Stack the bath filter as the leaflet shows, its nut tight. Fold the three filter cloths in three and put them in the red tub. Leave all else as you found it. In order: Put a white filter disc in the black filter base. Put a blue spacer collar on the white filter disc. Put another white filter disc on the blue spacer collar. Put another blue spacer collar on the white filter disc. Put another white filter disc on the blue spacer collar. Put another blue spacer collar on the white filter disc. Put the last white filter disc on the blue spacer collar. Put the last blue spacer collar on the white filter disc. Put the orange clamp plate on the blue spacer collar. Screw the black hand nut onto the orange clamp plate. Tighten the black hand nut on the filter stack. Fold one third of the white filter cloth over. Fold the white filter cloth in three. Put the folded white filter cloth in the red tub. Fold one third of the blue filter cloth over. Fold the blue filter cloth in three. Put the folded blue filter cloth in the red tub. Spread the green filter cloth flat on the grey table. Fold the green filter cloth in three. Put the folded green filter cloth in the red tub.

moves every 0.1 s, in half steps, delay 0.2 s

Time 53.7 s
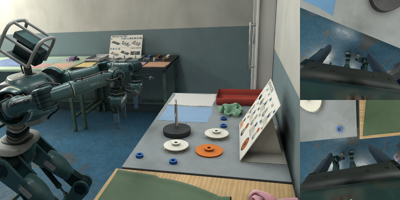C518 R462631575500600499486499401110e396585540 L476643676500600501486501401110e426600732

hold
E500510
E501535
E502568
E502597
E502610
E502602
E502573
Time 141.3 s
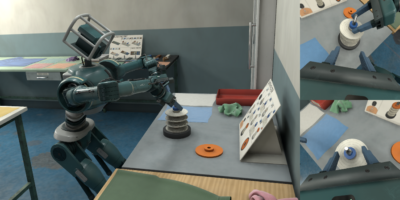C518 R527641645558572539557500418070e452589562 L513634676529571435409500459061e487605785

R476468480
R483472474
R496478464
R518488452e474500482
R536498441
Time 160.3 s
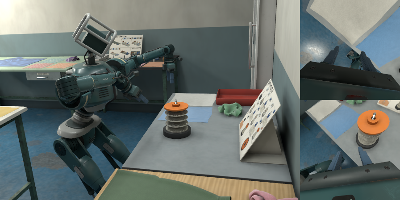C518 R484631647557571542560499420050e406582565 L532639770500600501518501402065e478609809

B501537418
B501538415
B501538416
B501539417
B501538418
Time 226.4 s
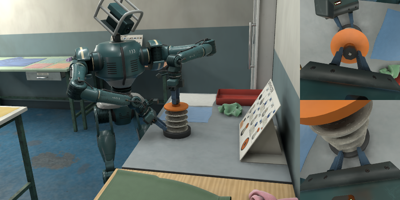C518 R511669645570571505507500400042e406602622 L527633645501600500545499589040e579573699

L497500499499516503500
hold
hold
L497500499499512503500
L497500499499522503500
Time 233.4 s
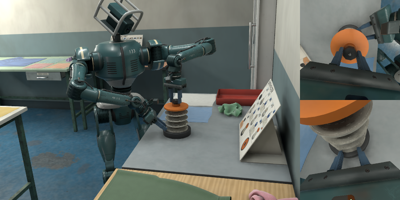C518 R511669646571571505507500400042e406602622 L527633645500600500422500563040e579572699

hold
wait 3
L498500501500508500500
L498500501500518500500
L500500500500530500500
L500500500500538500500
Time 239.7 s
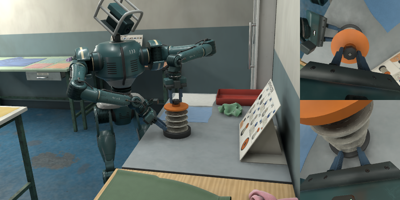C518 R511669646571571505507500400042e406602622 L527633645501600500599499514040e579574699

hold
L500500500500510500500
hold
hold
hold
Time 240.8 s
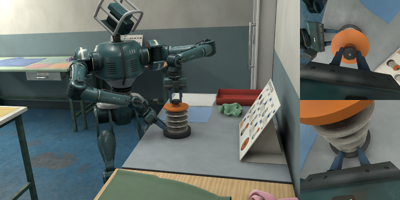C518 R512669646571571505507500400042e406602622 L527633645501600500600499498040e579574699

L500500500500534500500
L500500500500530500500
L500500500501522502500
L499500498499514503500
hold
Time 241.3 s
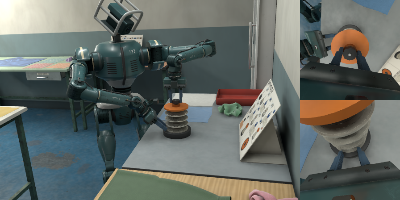C518 R512669646571571505507500400042e406602622 L527633645501600500598499479041e579575699

hold
L499500498500506500521
hold
hold
L502502499
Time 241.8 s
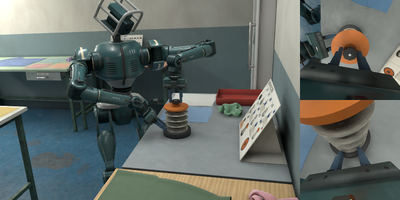C518 R512669646571571505507500400042e406602622 L527633645501600500597499474052e579575699

hold
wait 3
R501510497 L502494499
R501506497 L502486499
R496498498e502490499 L502472499
R492488498e495482496 L500462500
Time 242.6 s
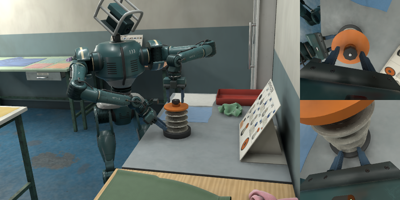C518 R512669646571571505507500400042e406602622 L527632645501600500596499474061e579575699

R480474498e481474493 L500454500
R470466498 L500452500500498500488
R463460498 L500458500500492500500
R460460497500498500508 L498470501500486500500
R456462497499498506500 L498482504500478500500
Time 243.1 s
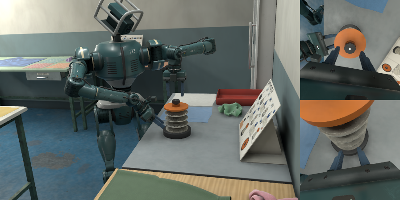C518 R507664645570571504506500400042e401596620 L527621645501600500597499475057e579570700

R453466497498496511500 L497492507501470502500
R446470497497494518500 L498496508501464502500
R442474494497492525500e492404503 L498498508500462500500
R437478495496492531500e501400509 L497500507502464499500e499490503
R437478495494490532500 L497502507502464499500
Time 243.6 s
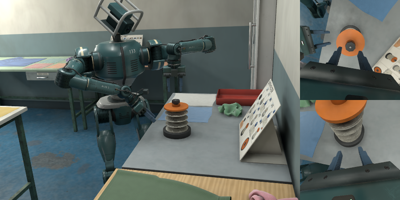C518 R496655644565576505509499400050e394584619 L527618647500600500600500496049e579569701

R434478493494490535500 L497500507500464500500
R434478493494490535500 L496500509500462500500
R434478493494490535500 L498500508500462500500
R434478493495490534500 L497500507500464500500
R434476490495490534500e491458515 L497498507500464500500
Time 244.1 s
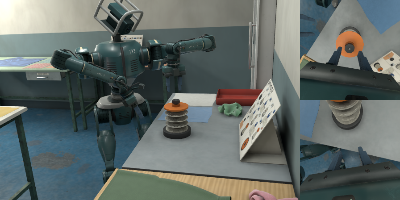C518 R477648642538592504517498402050e392561623 L526618649500600500595500533049e579568702

R434474490494492535500 L495498508500462500500
R438476492494492532500 L498500508500462500500
R444478493495492529500 L498500508501464502500e498492504
R457484492496494524500 L497500507503464501500
R471490495496496517500 L497498507500462500500
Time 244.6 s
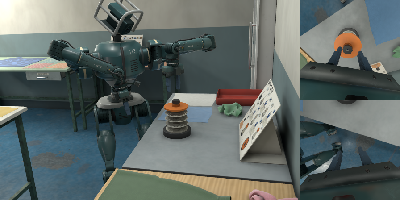C518 R460642639510599502525499403050e389552627 L525617651500600500578500562049e579567703

R486496497 L497500507500464500500
L497500507500464500500
L495500508502462499500
L498500508500462500500
L498500508500464500500
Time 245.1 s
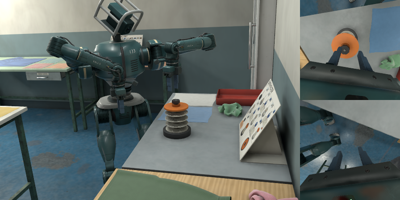C518 R455640638500600500528500404050e389550628 L525617652500600500554500584049e579566704

L498500508500464500500
L497500507501464502500e499490506
L497498507501464502500
L497498507500464500500
L495500508502462499500
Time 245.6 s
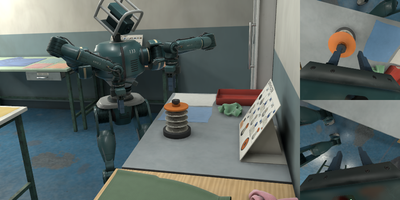C518 R455640638500600500528500404050e389550628 L524617654500600500525500597049e579566705

L497500507502462499500
L497500507500464500500
L498500508500466500500
L497500507500468500500
L498500504500476500500
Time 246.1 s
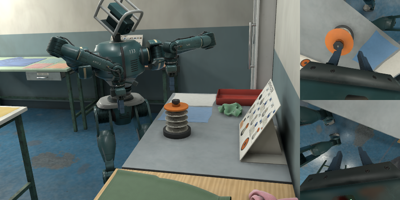C518 R455640638500600500528500404050e389550628 L523617656500600500489500599049e579565706

L499498503500484500500
hold
hold
hold
hold
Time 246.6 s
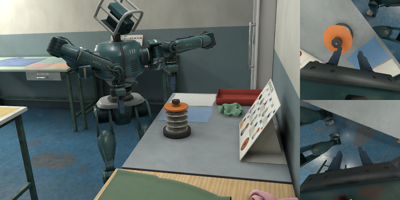C518 R455640638500600500528500404050e389550628 L523617657500600500473500596049e579564706

hold
L498502501
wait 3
B499500500
B495500498
B489501496
B483501494
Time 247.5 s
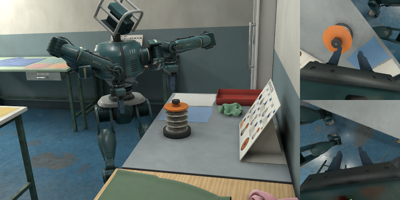C518 R455640639500600500527500404050e389550628 L522617658500600500473500596049e579564707

B477502493
B471502491
B465503489
B460503487
B455504485
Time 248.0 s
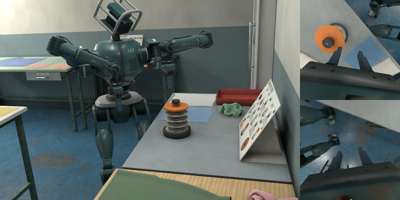C518 R450640651500600500525500403050e384550643 L518617668500600500476500597049e576564716

B451504484
B446505482
B443505481
B438505480
B435505479
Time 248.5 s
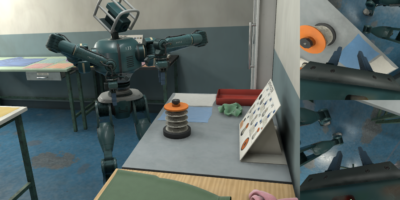C518 R441640677500600500519500402050e374550673 L510617690500600500482500598049e571564734

B432506478
B429507477
B427507476
B425507475
B423507475
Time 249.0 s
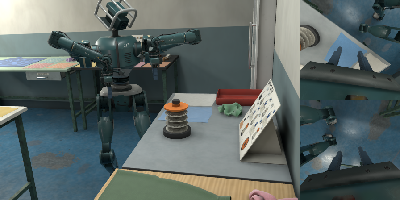C518 R431640714500600500511500401050e364550715 L501617721500600500490500600049e565564759

B423507475
B424507475
B424507475
B424507475
B425507475
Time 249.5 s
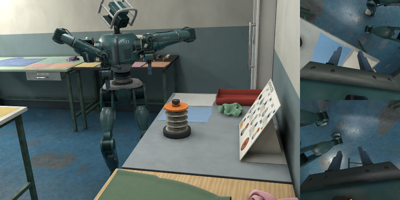C518 R424640755500600500501500400050e357550762 L494617756500600500499500600049e561564788

B427507476
B430506477
B431506478
B434506479
B438505480
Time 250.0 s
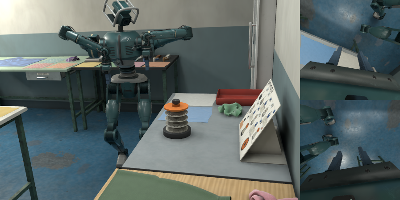C518 R420640791500600500494500400050e355550799 L490617787500600500507500600049e560564811

B442505481
B445505482
B449504483
B455503485
B460503487
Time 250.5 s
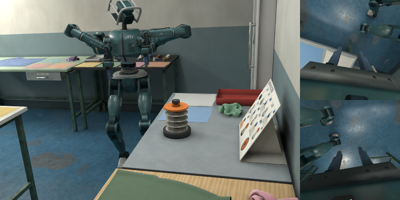C518 R420640824500600500487500401050e355550838 L489617814500600500514500599049e561564834

B465503488
B470503490
B476502492
B482501494
B488501496
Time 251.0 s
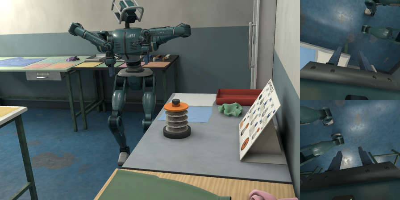C518 R421640845500600500482500402050e357550865 L490617832500600500519500598049e562564851

B493501498
hold
hold
hold
hold
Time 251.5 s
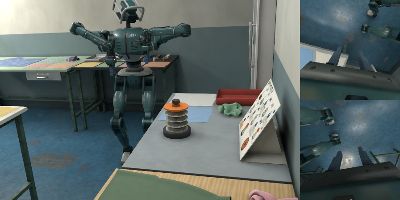C518 R421640849500600500481500402050e357550869 L490617835500600500520500598049e563564853

hold
E496500
E478502
E449506
E418510
E401512
